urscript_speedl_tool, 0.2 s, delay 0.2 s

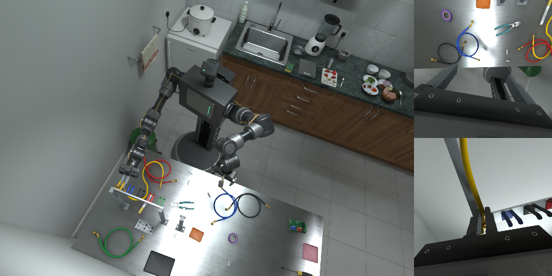R -317 1275 377, -26 -2 -97, 97 -1 -26, 10. L 223 1148 408, 0 100 0, -83 0 56, 110. Base. Camera 1575, 11 87 49, 99 -12 0

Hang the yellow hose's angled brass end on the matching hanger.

speedl(in_tool([0.003, 0.000, 0.000, 0.00, 0.00, 0.00]), a=5) # right
rq_move(138) # right
speedl(in_tool([0.000, 0.000, 0.000, 0.00, 0.00, 0.00]), a=5) # left
rq_move(0) # left
set_base([0.000, 0.000, 0.00])
